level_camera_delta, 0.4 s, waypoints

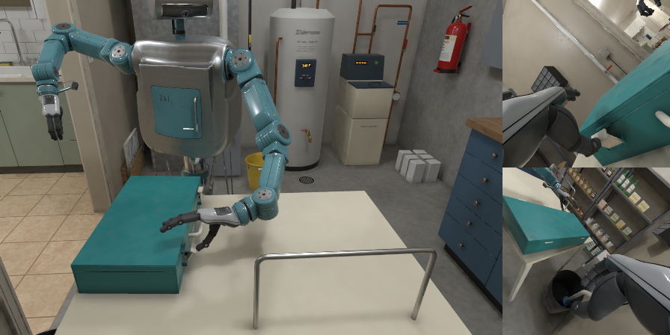R -679 434 1122, 0 100 0, 33 -1 -94, 34, tips 15 23 124, 21 71 125, 4 71 126. L -152 571 702, -60 77 -24, 72 64 27, 96, tips 12 -18 125, 25 -133 108, 4 -139 114. Base. Camera 1477, 1 45 89, 100 -1 0

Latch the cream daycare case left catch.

R500500500500500500501t500500500i500500500m500500500 L496504501500500500500t503500500i500500500m500500500 B500500500
